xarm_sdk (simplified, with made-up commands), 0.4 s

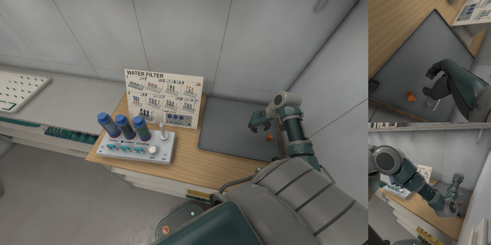R 286 -567 96, -21 -41 -89, 58 68 -45, 28, tips 15 25 124, 24 68 126, 7 69 125, -10 40 66, -21 39 60. Base. Head -27 56. Camera 115 -38 739, 50 -25 -83, -45 -89 0
arm.set_servo_cartesian([285.6, -567.3, 95.5, -153.2, 5.0, 142.4])
arm.set_gripper_position(251)
arm.move_thumb(14.8, 25.1, 124.2)
arm.move_index(23.7, 68.5, 125.6)
arm.move_middle(6.5, 68.5, 124.9)
arm.move_ring(-9.7, 39.9, 65.6)
arm.move_little(-21.4, 38.8, 59.8)
base.move(0.0, 0.0, 0.0)
head.move(-26.9, 55.7)

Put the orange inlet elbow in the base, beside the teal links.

arm.set_servo_cartesian([244.7, -628.1, 74.7, -152.5, 0.0, 141.5])
arm.set_gripper_position(254)
arm.move_thumb(14.8, 24.6, 124.2)
arm.move_index(23.7, 68.7, 125.1)
arm.move_middle(6.0, 68.9, 125.4)
arm.move_ring(-9.7, 39.8, 65.6)
arm.move_little(-21.2, 38.8, 59.8)
base.move(0.1, 0.1, 0.0)
head.move(-26.8, 55.7)
